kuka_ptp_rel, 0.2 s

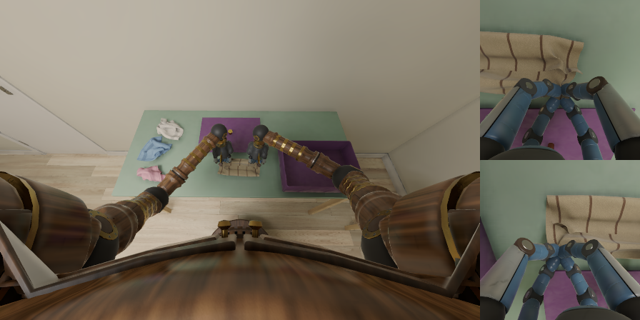R joints 45 42 -98 93 42 -87 9, 586 -103 865, 0 0 -100, 71 70 0, 3, tips 0 -13 175, 8 -2 172, 0 10 174, -11 1 174. L joints 43 26 -79 93 25 -97 -7, 594 103 865, 0 0 -100, -70 71 0, 6, tips 0 14 174, 11 2 173, -2 -11 173, -12 -1 173. Torso joints 560. Base. Head 0 62. Camera 101 0 1785, 46 0 -89, 0 -100 0

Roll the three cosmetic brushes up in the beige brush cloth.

R: GRIP(0.0)
L: GRIP(0.5)
